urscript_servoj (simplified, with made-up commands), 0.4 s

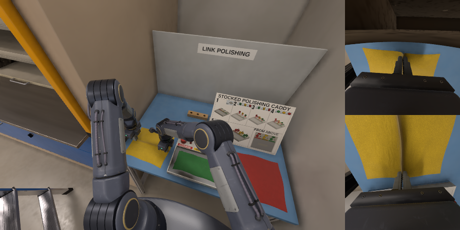R joints -41 83 3 61 -24 52 -28, 446 202 22, 1 0 -100, 100 -5 1, 3. L joints 14 49 -24 91 1 32 58, 457 418 23, 0 0 -100, 100 -6 0, 3. Torso joints 591. Base. Camera 50 29 785, 65 22 -73, 32 -95 0
right: servoj([-0.7137, 1.4451, 0.0576, 1.0654, -0.4123, 0.9076, -0.4895])
right: rq_move(248)
left: servoj([0.2364, 0.8521, -0.4234, 1.5931, 0.0111, 0.5655, 1.0077])
left: rq_move(248)
set_torso([0.591])
set_base([0.000, 0.000, 0.0000])

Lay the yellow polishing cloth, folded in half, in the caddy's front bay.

right: servoj([-0.7248, 1.3733, 0.0703, 1.0844, -0.4002, 0.9671, -0.4940])
right: rq_move(255)
left: servoj([0.1913, 0.7696, -0.4486, 1.6123, -0.0029, 0.6348, 1.0187])
left: rq_move(241)
set_base([0.000, 0.000, -0.0001])
